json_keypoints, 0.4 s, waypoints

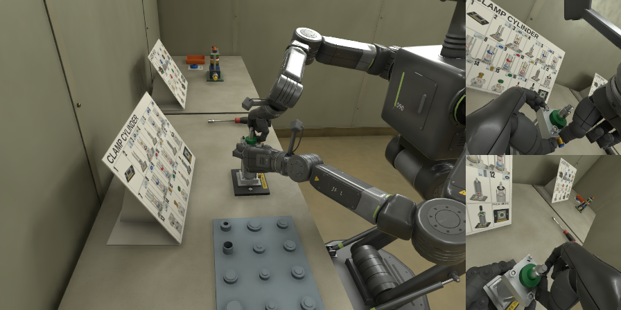R 522 -55 148, 0 0 -100, 33 -94 0, 0, tips 17 36 105, 19 58 106, 6 43 69, -10 40 61, -21 39 55. L 544 -8 146, -1 -94 -34, -100 0 0, 52, tips 15 -14 124, 23 -80 125, 6 -81 125, -10 -43 56, -22 -42 51. Base. Camera 682 779 614, -9 -85 -53, -100 9 2
{"right": {"points": [521.5, -54.6, 268.0, 518.3, -45.4, 148.0, 525.0, -64.3, 148.0], "thumb": [17.1, 36.2, 105.2], "index": [18.5, 58.1, 106.2], "middle": [6.5, 43.3, 68.9], "ring": [-9.7, 40.4, 60.9], "little": [-21.4, 39.4, 55.2]}, "left": {"points": [544.1, 104.5, 186.7, 507.6, -8.2, 146.1, 579.4, -8.6, 146.0], "thumb": [14.9, -13.8, 124.3], "index": [23.4, -80.5, 125.3], "middle": [5.8, -80.7, 125.5], "ring": [-10.0, -42.6, 55.9], "little": [-21.8, -41.8, 50.8]}, "base": [0.0, 0.0, 0.000]}

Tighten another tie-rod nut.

{"right": {"points": [524.0, -56.9, 266.8, 512.8, -52.6, 146.9, 532.9, -61.3, 146.7], "thumb": [17.9, 34.5, 105.2], "index": [18.5, 58.9, 106.4], "middle": [6.5, 43.5, 69.6], "ring": [-9.7, 40.5, 61.3], "little": [-21.1, 39.4, 55.7]}, "left": {"points": [543.8, 104.0, 186.6, 514.6, -8.7, 146.0, 571.5, -9.0, 145.8], "thumb": [17.4, -50.7, 114.3], "index": [21.8, -60.8, 121.5], "middle": [5.3, -63.3, 121.3], "ring": [-10.5, -42.1, 56.5], "little": [-21.1, -41.0, 51.4]}, "base": [0.2, -0.1, 0.000]}
